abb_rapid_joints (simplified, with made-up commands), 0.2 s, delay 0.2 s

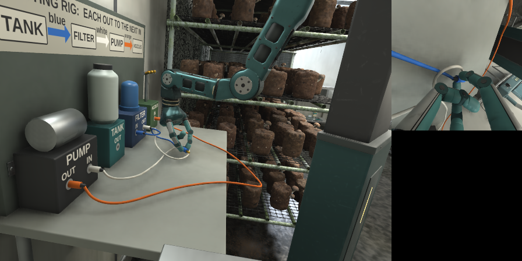R joints -22 14 81 -1 -94 -154, 346 147 35, -62 4 -78, -78 6 62, 22, tips 0 30 106, 12 7 155, -12 7 155. Torso joints 811. Base. Camera -246 669 333, 69 -67 -28, -68 -73 9
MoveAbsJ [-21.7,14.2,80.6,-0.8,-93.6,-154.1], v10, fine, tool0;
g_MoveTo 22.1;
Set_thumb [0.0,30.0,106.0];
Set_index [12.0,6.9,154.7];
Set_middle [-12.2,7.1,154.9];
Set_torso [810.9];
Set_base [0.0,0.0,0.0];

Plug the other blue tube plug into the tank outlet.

MoveAbsJ [-21.7,14.0,81.7,-0.9,-95.0,-152.5], v30, fine, tool0;
g_MoveTo 7.1;
Set_thumb [0.0,29.3,105.8];
Set_index [-8.1,-4.5,143.0];
Set_middle [8.2,-4.6,143.0];
